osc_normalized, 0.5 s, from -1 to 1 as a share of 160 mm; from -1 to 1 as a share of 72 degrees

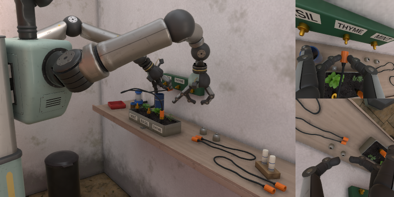R 605 -382 1006, 14 7 -99, -37 93 1, 20, tips 0 -20 129, 23 103 129, 0 18 131, -23 100 131. L 758 -112 1016, 58 -38 -72, -27 -92 27, 12, tips 0 14 144, 23 -89 140, 0 -15 146, -23 -90 139. Base. Camera -482 -989 1349, 75 61 -25, 64 -77 1

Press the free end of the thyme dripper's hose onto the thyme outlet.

[-0.002, 0.003, 0.005, 0.000, 0.000, 0.000, 0.69, 0.000, 0.000, 0.000, 0.000, 0.000, 0.000, 0.000, 0.000, 0.000, 0.000, 0.000, 0.000, 0.056, -0.020, 0.009, 0.002, 0.008, 0.026, 0.99, 0.000, 0.000, 0.000, 0.000, 0.000, 0.000, 0.000, 0.000, 0.000, 0.000, 0.000, 0.000, 0.000, 0.000, 0.000]
